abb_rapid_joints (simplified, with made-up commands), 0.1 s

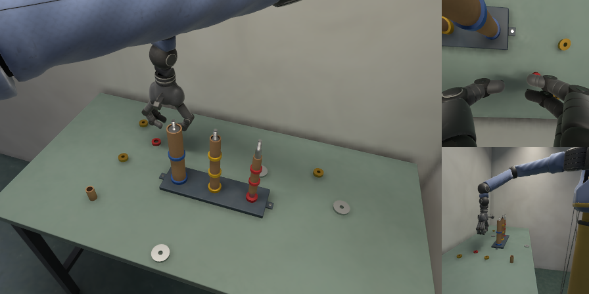R joints 78 100 -109 104 -59 -4 62, 377 -798 132, 2 1 -100, 87 49 2, 37, tips 0 -30 159, 15 29 160, -15 29 160. Torso joints 845. Base. Camera -330 -358 859, 51 -49 -71, -68 -74 2
MoveAbsJ [78.2,100.4,-109.0,103.6,-58.6,-4.5,62.1], v10, fine, tool0;
g_MoveTo 36.7;
Set_thumb [0.0,-30.4,158.7];
Set_index [15.2,28.7,160.3];
Set_middle [-15.2,28.9,160.3];
Set_torso [845.4];
Set_base [0.0,0.0,0.0];

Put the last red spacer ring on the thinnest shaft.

MoveAbsJ [76.3,94.5,-110.9,99.7,-54.2,-4.4,64.2], v400, fine, tool0;
Set_thumb [0.0,-30.8,158.5];
Set_index [15.2,28.7,159.9];
Set_middle [-15.2,28.8,160.4];
